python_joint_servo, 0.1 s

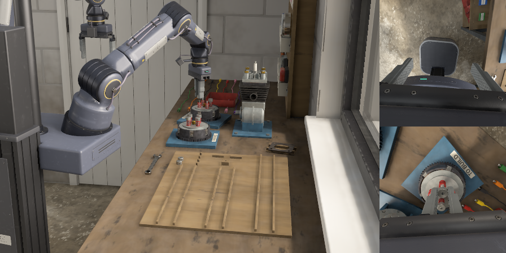R joints 20 50 14 61 -33 68 -136, 598 -354 117, 0 0 -100, 68 74 0, 18. L joints -46 28 -6 93 -13 74 46, 377 -20 291, 0 0 -100, 0 -100 0, 110. Torso joints 531. Base. Camera -1390 -1011 668, 90 31 -31, 33 -94 0
right.servo_j([0.345, 0.878, 0.246, 1.069, -0.580, 1.195, -2.375])
right.gripper.move(0.018)
left.servo_j([-0.812, 0.482, -0.099, 1.616, -0.225, 1.288, 0.808])
left.gripper.move(0.110)
torso.move(0.531)
base.move(0.000, 0.000, 0.000)

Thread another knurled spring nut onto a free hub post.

right.servo_j([0.358, 0.883, 0.269, 1.071, -0.598, 1.197, -2.489])
right.gripper.move(0.010)
